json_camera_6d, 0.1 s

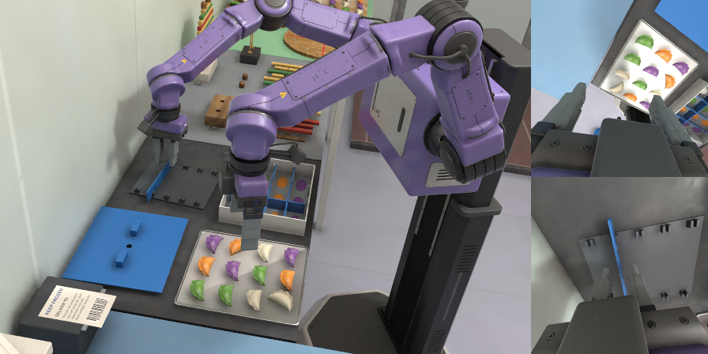R -248 -46 1543, -9 82 57, 97 21 -15, 26. L -39 83 1093, -9 81 57, -22 -58 79, 94. Base. Camera 926, 9 -81 -57
{"right": {"position": [-0.248, -0.046, 1.543], "rotation": [0.241, -0.538, 0.808, 0.966, 0.210, -0.148], "gripper": 0.026}, "left": {"position": [-0.039, 0.083, 1.093], "rotation": [-0.972, 0.057, -0.227, -0.218, -0.579, 0.786], "gripper": 0.094}, "base": [0.000, 0.000, 0.000]}

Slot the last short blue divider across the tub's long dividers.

{"right": {"position": [-0.249, -0.038, 1.549], "rotation": [0.233, -0.540, 0.809, 0.968, 0.206, -0.141], "gripper": 0.022}, "left": {"position": [-0.038, 0.082, 1.093], "rotation": [-0.972, 0.057, -0.227, -0.218, -0.579, 0.786], "gripper": 0.094}, "base": [0.000, 0.000, 0.000]}
